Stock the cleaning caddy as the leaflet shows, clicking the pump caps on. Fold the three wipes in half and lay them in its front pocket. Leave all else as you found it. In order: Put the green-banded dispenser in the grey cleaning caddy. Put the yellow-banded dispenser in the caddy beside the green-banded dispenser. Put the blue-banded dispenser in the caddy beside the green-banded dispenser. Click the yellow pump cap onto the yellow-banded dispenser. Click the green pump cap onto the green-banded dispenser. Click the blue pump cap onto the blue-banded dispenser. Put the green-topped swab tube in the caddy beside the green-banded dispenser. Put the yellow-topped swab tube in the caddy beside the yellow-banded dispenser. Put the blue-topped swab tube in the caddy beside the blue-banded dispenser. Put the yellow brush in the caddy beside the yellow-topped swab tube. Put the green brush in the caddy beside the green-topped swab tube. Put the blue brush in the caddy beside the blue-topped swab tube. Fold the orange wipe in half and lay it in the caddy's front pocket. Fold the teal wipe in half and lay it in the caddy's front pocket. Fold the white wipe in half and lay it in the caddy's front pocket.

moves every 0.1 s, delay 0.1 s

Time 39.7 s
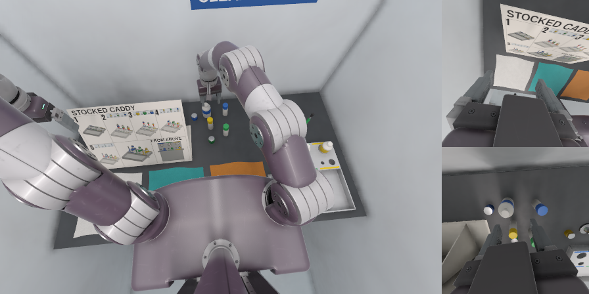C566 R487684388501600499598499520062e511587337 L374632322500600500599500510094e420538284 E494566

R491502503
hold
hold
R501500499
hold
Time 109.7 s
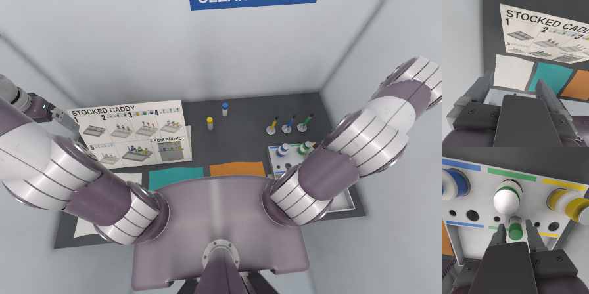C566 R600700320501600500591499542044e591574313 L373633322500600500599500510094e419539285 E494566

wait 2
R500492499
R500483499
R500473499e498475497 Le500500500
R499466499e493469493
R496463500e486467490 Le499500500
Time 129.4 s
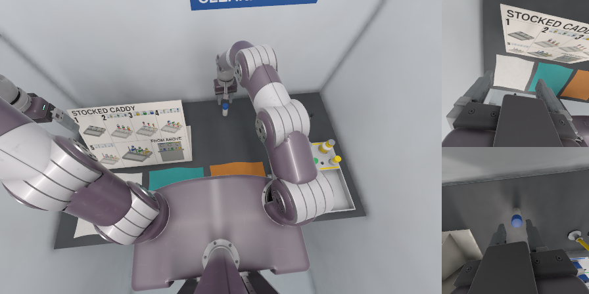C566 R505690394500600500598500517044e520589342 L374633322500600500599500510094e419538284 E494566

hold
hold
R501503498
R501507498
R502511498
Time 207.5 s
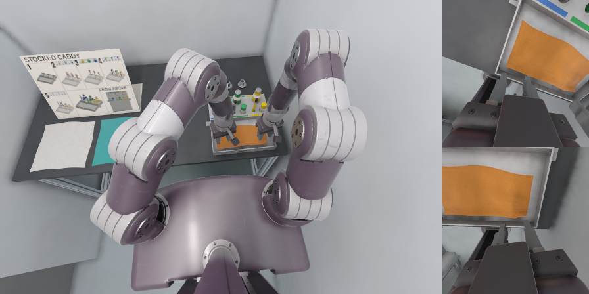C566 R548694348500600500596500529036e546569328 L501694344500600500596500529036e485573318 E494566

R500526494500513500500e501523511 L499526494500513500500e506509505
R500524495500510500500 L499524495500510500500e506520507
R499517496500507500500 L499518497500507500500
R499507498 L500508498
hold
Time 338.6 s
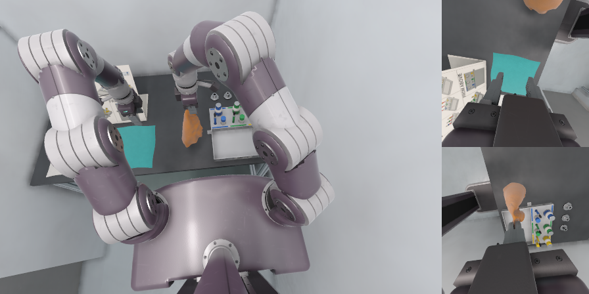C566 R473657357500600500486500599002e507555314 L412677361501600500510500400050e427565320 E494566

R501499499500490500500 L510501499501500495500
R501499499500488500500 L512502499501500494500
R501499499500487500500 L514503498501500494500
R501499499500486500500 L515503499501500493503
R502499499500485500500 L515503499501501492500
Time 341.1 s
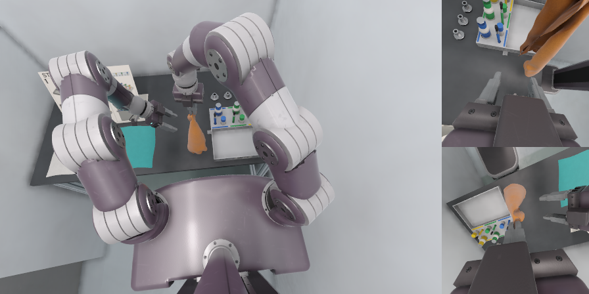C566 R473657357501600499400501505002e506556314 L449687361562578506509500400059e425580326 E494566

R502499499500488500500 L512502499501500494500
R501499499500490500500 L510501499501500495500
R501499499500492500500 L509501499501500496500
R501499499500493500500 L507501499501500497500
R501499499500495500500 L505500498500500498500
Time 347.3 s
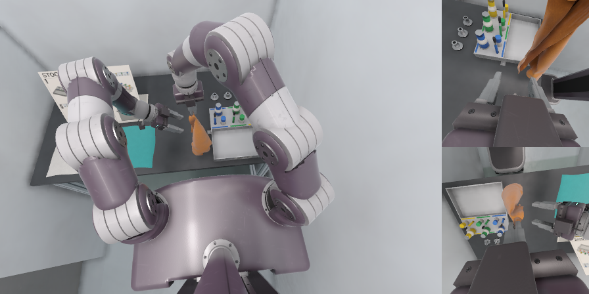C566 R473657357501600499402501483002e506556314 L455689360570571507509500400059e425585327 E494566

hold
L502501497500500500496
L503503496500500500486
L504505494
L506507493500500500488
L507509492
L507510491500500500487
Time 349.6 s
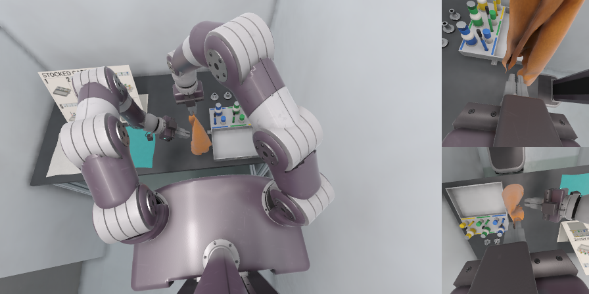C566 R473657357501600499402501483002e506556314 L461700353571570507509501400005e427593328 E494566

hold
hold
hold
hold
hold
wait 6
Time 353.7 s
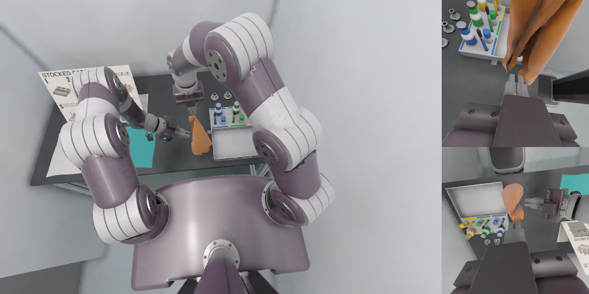C566 R473657357501600499402501483002e506556314 L461700353571570507509501400005e427593328 E494566

hold
hold
hold
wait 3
L504500499
L506500499
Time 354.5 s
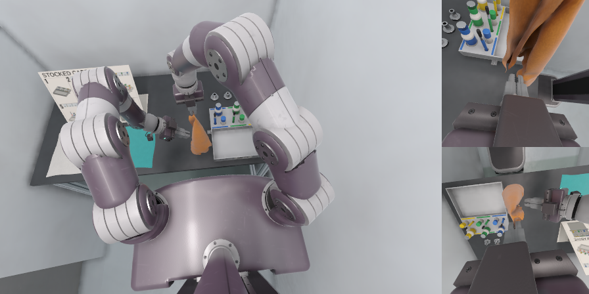C566 R473657357501600499402501483002e506556314 L461700353571570507509501400005e427593328 E494566

L507501499
L508501500
L508501500
L507500499500500501504
L505500500
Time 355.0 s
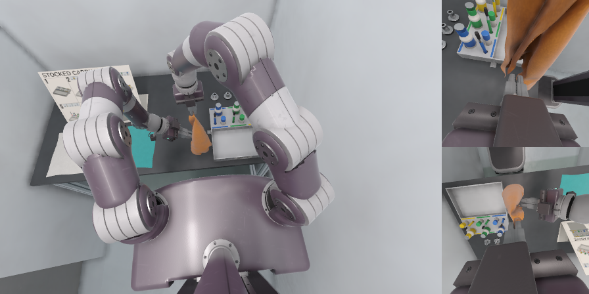C566 R473657357501600499402501483002e506556314 L464701353571570507509501400005e429593329 E494566

L504499501500500500506
L502499501
L501499502500500500505
L500499503
L501499503500500500505
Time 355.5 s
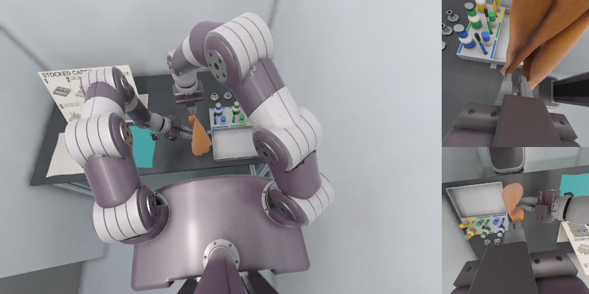C566 R473657357501600499402501483002e506556314 L466701354570571507509500400018e430593329 E494566

L501499503
L501499504500500500503
L500499503
L500499502
L501499500
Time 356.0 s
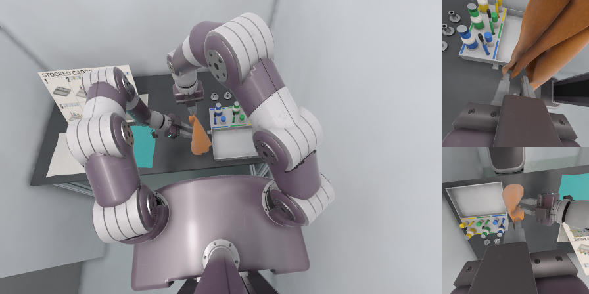C566 R473657357501600499402501483002e506556314 L465701356570571507509500400026e430594330 E494566

hold
hold
hold
hold
hold
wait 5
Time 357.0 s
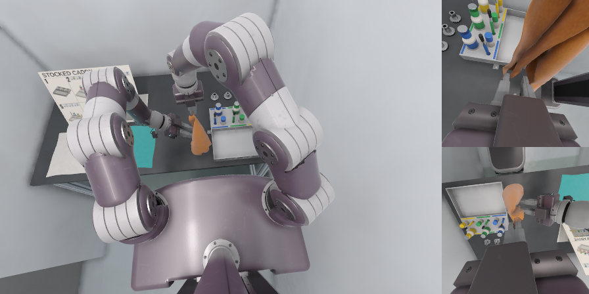C566 R473657357501600499402501483002e506556314 L465701356570571507509500400026e430594330 E494566

hold
hold
L503499499
L505500500
L507501500
L509501500
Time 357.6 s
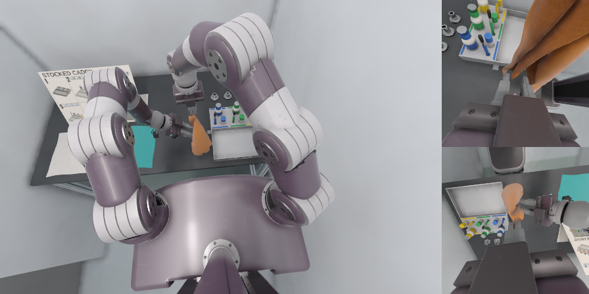C566 R473657357501600499402501483002e506556314 L467701357570571506509500400026e431594330 E494566

L510501500
L510501500
L510501500
L509501500
L508501500
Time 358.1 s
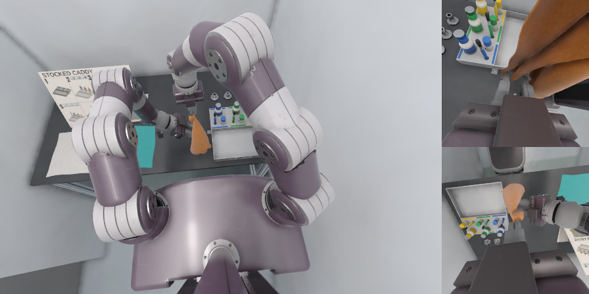C566 R473657357501600499402501483002e506556314 L471702357570571507509500400026e435595331 E494566

L506500500
hold
hold
hold
hold
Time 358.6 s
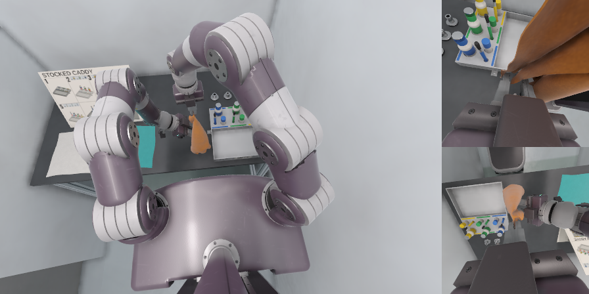C566 R473657357501600499402501483002e506556314 L473702357570571507509500400026e436596331 E494566

hold
hold
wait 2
L502500499500500500495
L504500499500500500490
L505500500500500500492
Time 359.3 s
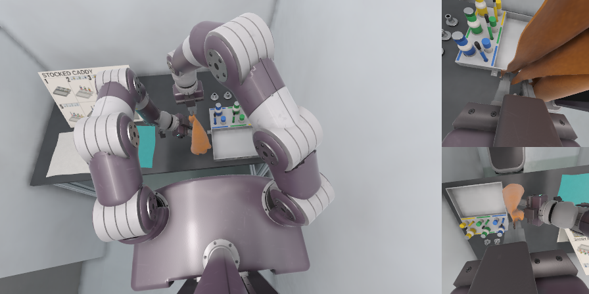C566 R473657357501600499402501483002e506556314 L473703357570571507509500400020e436596331 E494566

L504499500
L503499499
hold
hold
L500499499501500500494
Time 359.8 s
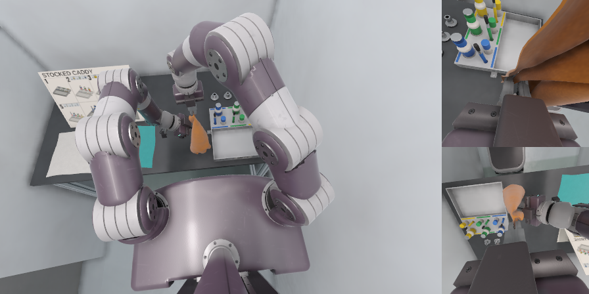C566 R473657357501600499402501483002e506556314 L475703357570571506509500400012e437596332 E494566

L500499499501500500494
L501499499500500500495
hold
hold
hold
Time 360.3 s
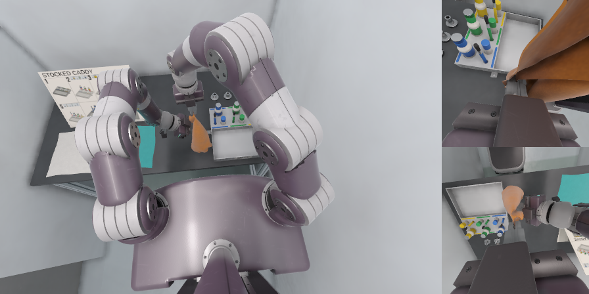C566 R473657357501600499402501483002e506556314 L475703357571571507509500400002e437596331 E494566

hold
hold
hold
hold
hold
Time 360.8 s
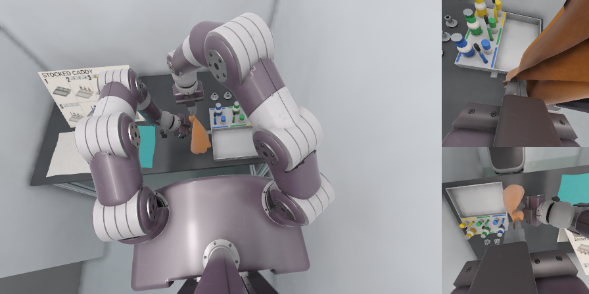C566 R473657357501600499402501483002e506556314 L475703357571571507509500400002e437596331 E494566

hold
hold
hold
hold
hold
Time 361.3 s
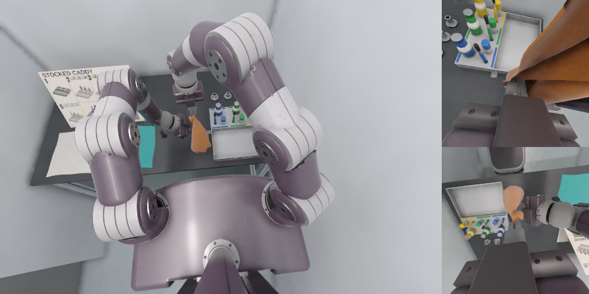C566 R473657357501600499402501483002e506556314 L475703357571571507509500400002e437596331 E494566

hold
hold
hold
hold
hold
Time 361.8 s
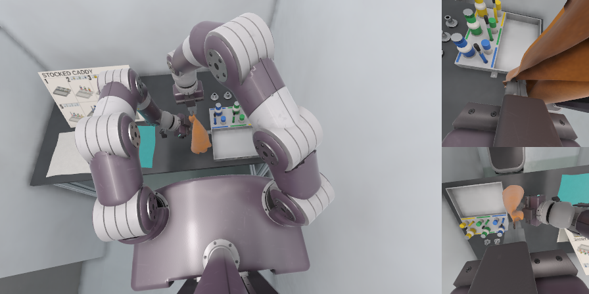C566 R473657357501600499402501483002e506556314 L475703357571571507509500400002e437596331 E494566

hold
R501499498500501501500 L499499499500500501500
R501499498500503501500 L497498498
R501499498501504500500 L495496498500500502500
R501500498501506500500 L493495498500500502500
R501500497500508500500 L490494497500500503500
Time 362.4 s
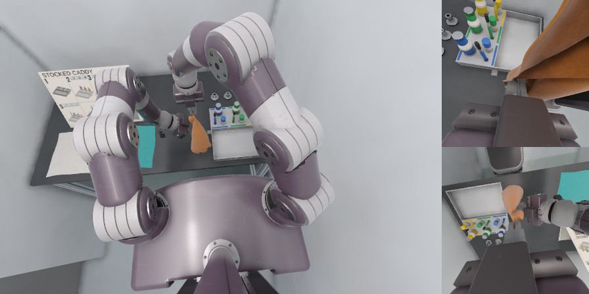C566 R473657357500600500401500487002e506555314 L473702357569572507509501400002e437595331 E494566

R501500497500510500500 L488493497499500503500
R501500496500511500500 L486492497499500504500
R500500496500512500500 L485491496500500504500
R500500496501513500500 L484491495500500504500
R501500496501514500500e499501499 L484491496499500504500e492487499
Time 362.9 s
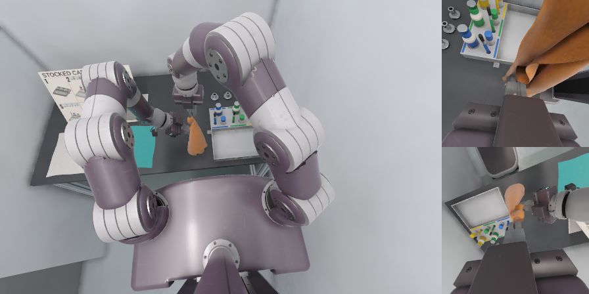C566 R473657355500600500400500508002e506555313 L465698356564576507510501400002e433589329 E494566

R501500495500514500500e499500499 L484491497499500505500
R501501495500513500500e499500499 L484491497499500505500
R501501495500513500500e499500499 L485490496499500504500
R501501494500513500500e499500499 L486490495499500504500
R501501494500513500500e499500499 L486489494500500506500
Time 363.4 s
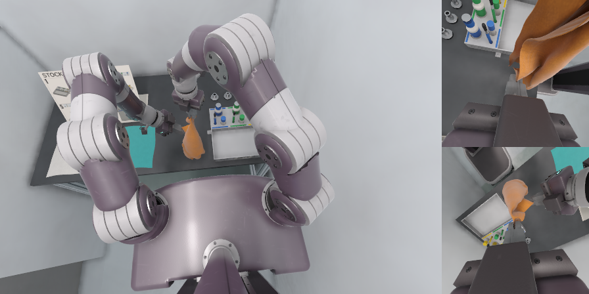C566 R473658353500600500406500534002e506555312 L456693354558581506510500401002e429582327 E494566

R502502494500514500500e499500499 L486489493499501507500
R502501494500514500500e500499499 L487488493499500508500
R501501494500513500500e499499499 L488488493499500508500
R501501494500513500500 L488487492499500508500
R501501494500513500500 L488487492499500508500
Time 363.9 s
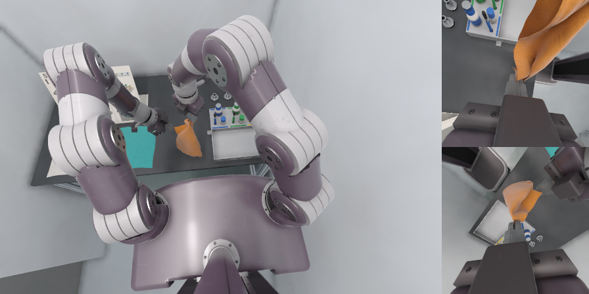C566 R473660350500600500418500557002e506555311 L448688351547588505510500400002e429574323 E494566

R501501494500513500500 L488487492499500508500
R501502494500513500500 L488487492499500508500
R502502494500513500500 L488487492499500508500
R502501494500514500500 L488487492499501508500
R501501494500514500500 L488487492499501508500
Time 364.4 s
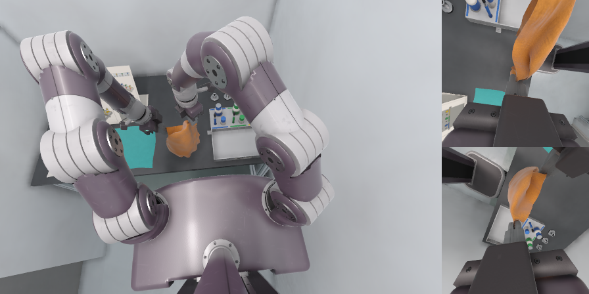C566 R473662348501600500433500574002e505555310 L441682347535594504510501401002e430564318 E494566

R501502493500513500500 L488487492499500508500
R502504491500513500500 L489488491498500508500
R502504490500513500500 L489488489498500508500
R501505489500513500500 L490489488499500508500
R501505489500513500500 L490490486499500508500
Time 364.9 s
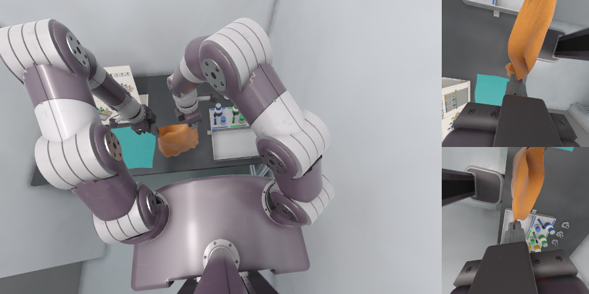C566 R473664344501600500456500590002e505555309 L433675342520598502510500400002e431556313 E494566

R502505488500514500500 L491491485499500508500
R502505489500513500500 L491492484499500508500
R501504490500512500500 L492493485499500507500
R501504491500510500500 L494493487499500506500
R502503493500508501500 L495494489499500506500
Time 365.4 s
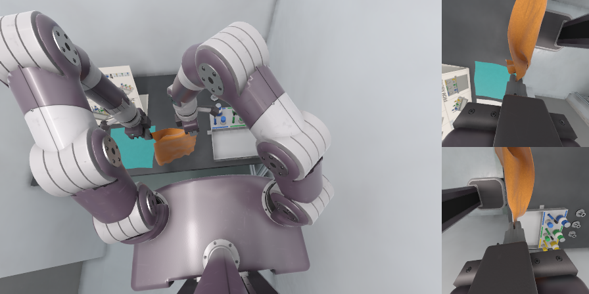C566 R473667338501600500480500598002e503555308 L427670335506600501510501400002e433550307 E494566

R502502494500507501500 L496495491499500505500
R502501495500506500500 L498496493
R501501496500504500500 L499497495499500502500
L499498497
hold
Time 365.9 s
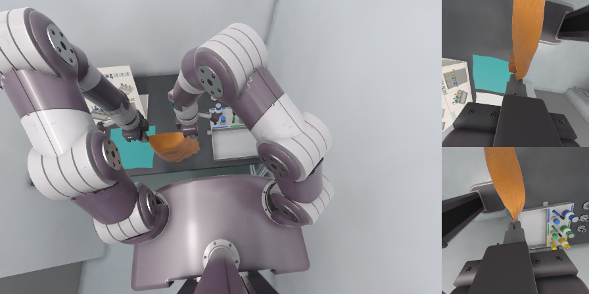C566 R473668336500600500490500600002e503555307 L425669332500600500510500400002e435547305 E494566

hold
hold
hold
hold
hold
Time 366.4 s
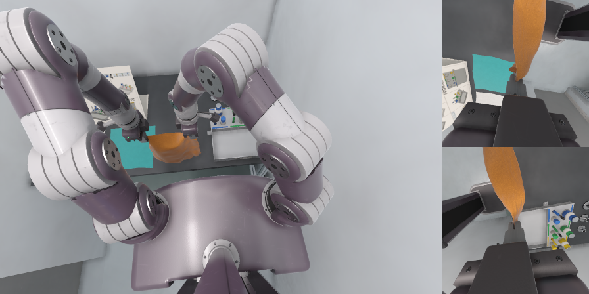C566 R473668336500600500490500599002e503555307 L425669332500600500510500400002e435547305 E494566

hold
hold
hold
hold
hold
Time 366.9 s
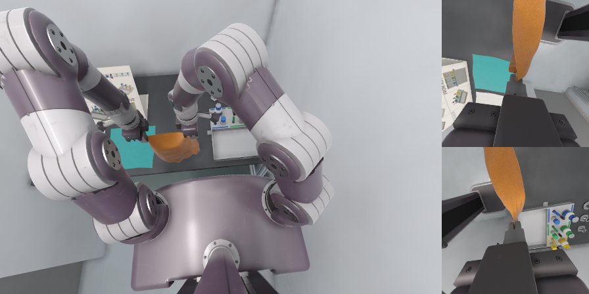C566 R473668336500600500490500599002e503555307 L425669332500600500510500400002e435547305 E494566

hold
hold
hold
hold
hold
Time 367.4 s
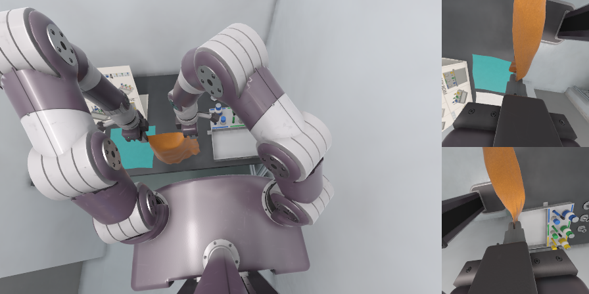C566 R473668336500600500490500599002e503555307 L425669332500600500510500400002e435547305 E494566

hold
hold
hold
hold
hold
hold
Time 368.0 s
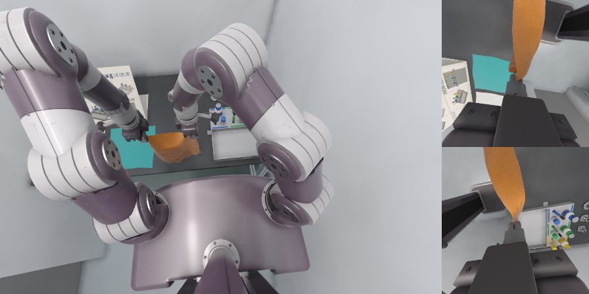C566 R473668336500600500490500599002e503555307 L425669332500600500510500400002e435547305 E494566

hold
hold
hold
hold
L501500498500500502500
R502499498 L500500498500500503500
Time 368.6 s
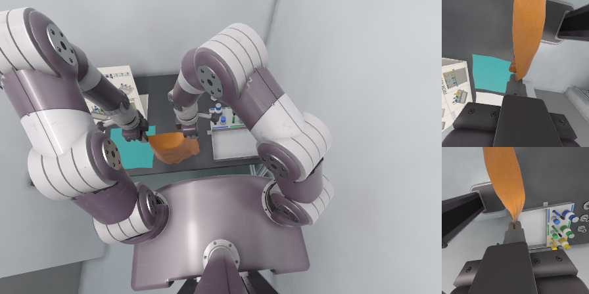C566 R473668336500600500490500599002e503555307 L425669332500600500510500400002e435547305 E494566

R502499497500500501500 L499499498500500504500
R501499497500501502500 L499499497500500506500
R501498498500501502500 L498500496499500507500
R501498498500500502500 L498500497499500508500
R501498497500500502500 L498500497499501508500
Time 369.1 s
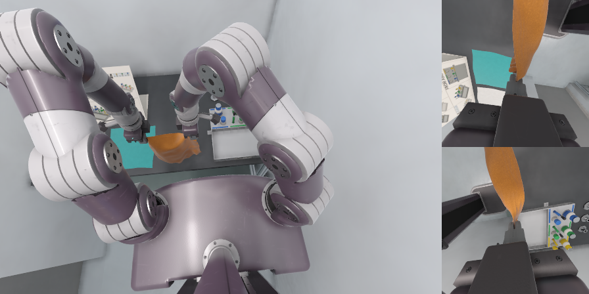C566 R473668335498600500491500600002e504554306 L424669331491600499510500400002e437547305 E494566

R501499497500500502500 L497499497500501508500
R501499497500500503500 L497499497500500508500
R501498497 L498500497499499508500
R501498497500500502500 L498500497499500508500
R501499498499500502500 L497499498499500508500
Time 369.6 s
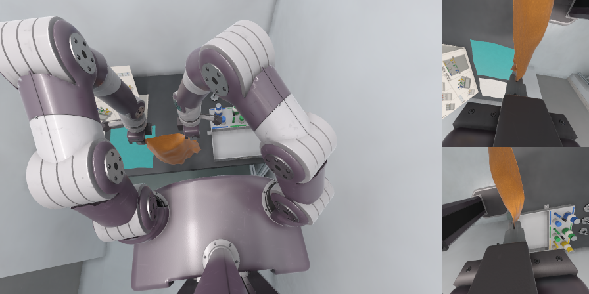C566 R473668334494600500490500600002e505553306 L422669330476597498509500400002e441549304 E494566

R501499498499500502500 L498499498500500508500
R501498498500500502500 L499499497500500507500
R501498497 L499499498500500505500
R501499497500500501500 L499499498500500504500
hold
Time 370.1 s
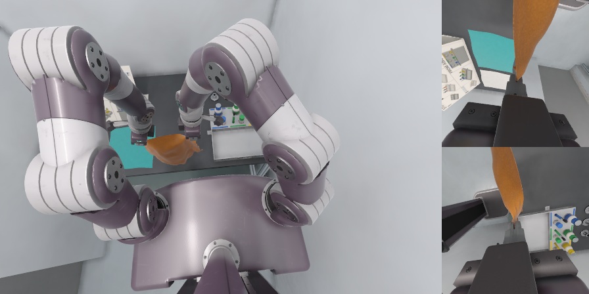C566 R473667333491600499490500600002e506552306 L420670329464593497509500400002e445552304 E494566

hold
hold
hold
hold
hold
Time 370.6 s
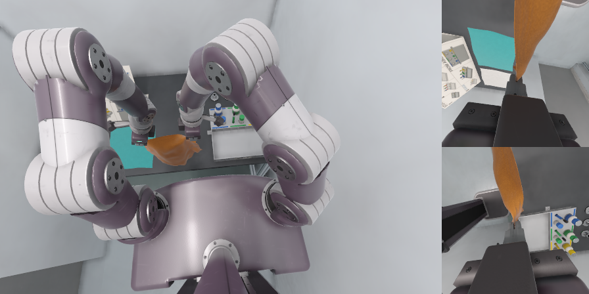C566 R473667333490600499490500600002e506552305 L420670329462593497509501400002e445552304 E494566

hold
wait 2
L501500498499500500500
R501500498498500500500 L501500497498500499500
R501500496496500500500 L501500496496500499500
R502501495495500499500 L501500495494500499500
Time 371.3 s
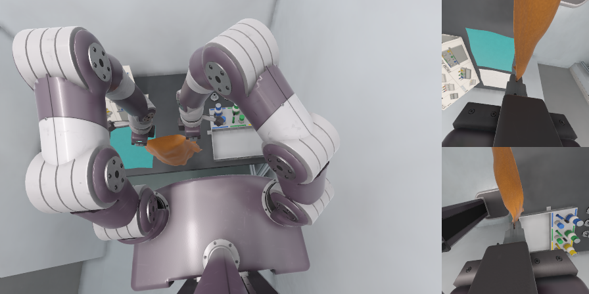C566 R473668333491600497490502600002e506553306 L420670328463593495509498400002e445552304 E494566

R502501494493500498500 L501500494493500498500
R501501494491500498500 L501501493492500498500
R501501493490500498500 L501501492490500498500
R502502492490500498500 L501501492490499497500
R502502492490500498500 L501501492490499497500
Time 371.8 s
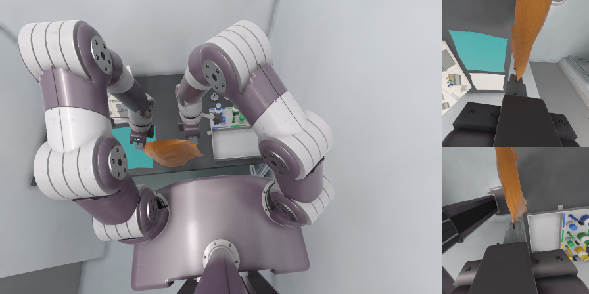C566 R473669330494598482491518598002e505556309 L420671325467592480509482402002e444553309 E494566

R502501492490500498500 L501501492490500498500
R502501492491500498500 L501500492490500498500
R502501492490499498500 L502500491490499498500
R502501493490499498500 L502500492491499498500
R502501494492500499500 L501501493492500498500
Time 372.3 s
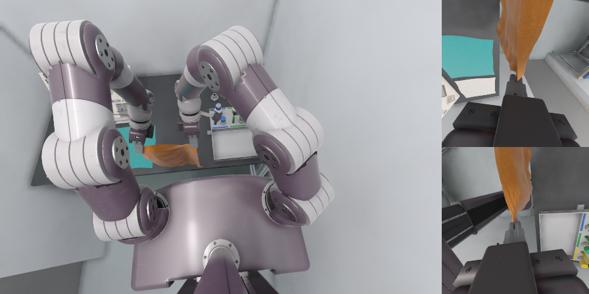C566 R474670326499593464491536593002e503560314 L421671321471588463509464407002e442556314 E494566

R502501494493500499500 L501500495493500498500
R502500495495500499500 L501499496495500499500
R501500497497500499500 L501499496497500499500
hold
hold
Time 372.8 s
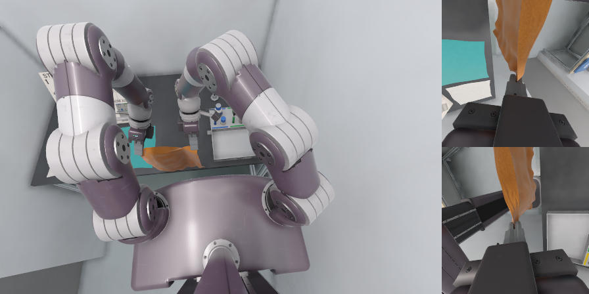C566 R474670324500589455492545589002e502564317 L421672319474585454508455411002e441559317 E494566

hold
hold
hold
hold
hold
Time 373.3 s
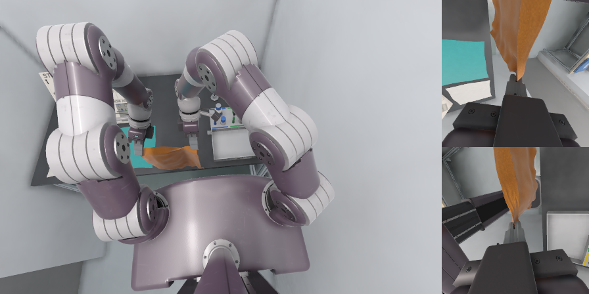C566 R474670324500589455492545589002e502564317 L421672319474585454508455411002e441559317 E494566

hold
hold
hold
hold
hold
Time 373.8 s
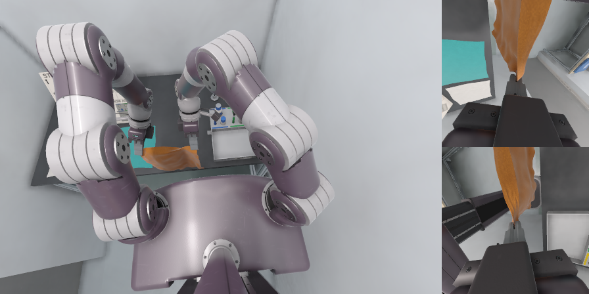C566 R474670324500589455492545589002e502564317 L421672319474585454508455411002e441559317 E494566

hold
hold
hold
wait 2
R502501497 L501500497
R502503496 L501501496
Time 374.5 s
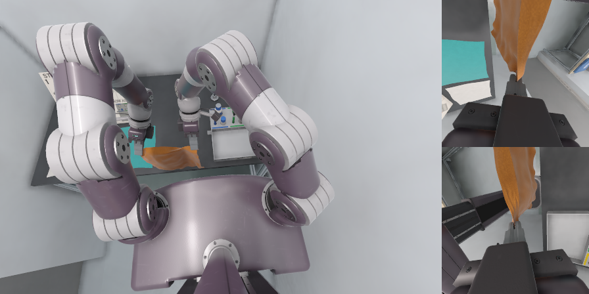C566 R474670324500589455492545589002e502564317 L421672319474585454508455411002e441559317 E494566

R501505495500500499500 L501501495
R501507493 L501501494
R501509491500499499500 L501502492499500501500
R501510491 L502502491
R502509492 L502502492
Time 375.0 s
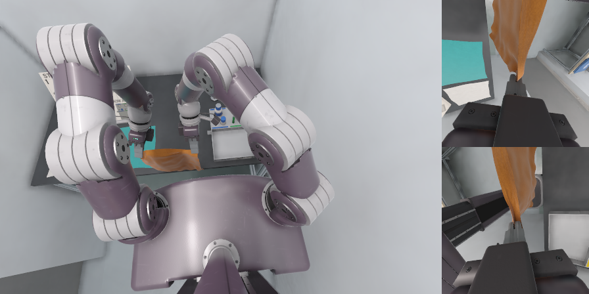C566 R474674321502589455492545589002e500566317 L421673316473585454508454411002e441560317 E494566

R502507493500500499500 L502502493
R501505494 L502501494
R501504495 L501500496
R501502497500499500500 L501500497
hold
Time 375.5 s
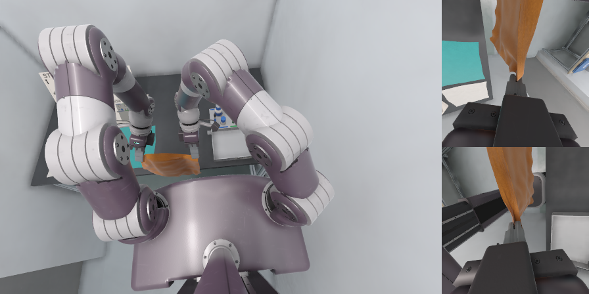C566 R475678318504589455492546589002e498568317 L421674313473584454508454412002e441560317 E494566

hold
hold
hold
R501504499e499503501 L501503499e500505500
R501511499e498510502 L501511499e500511503
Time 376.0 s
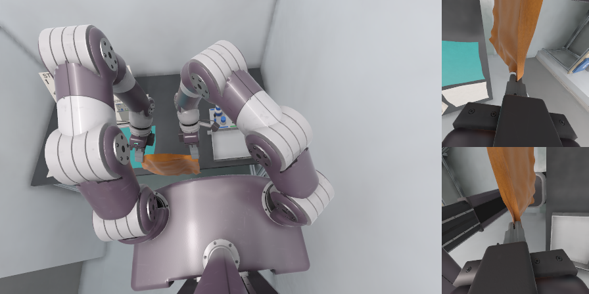C566 R475678318504589455492546589002e498569317 L421674313473584454508454412002e441560317 E494566

R501514499e499513502 L501514499e500514504
R501512499e499511501 L501511500e500512502
R502508499e500509500 L501508500e500509500
R502508499e500509500 L501508499e500509500
R501509499e500510501 L501509498e500510500
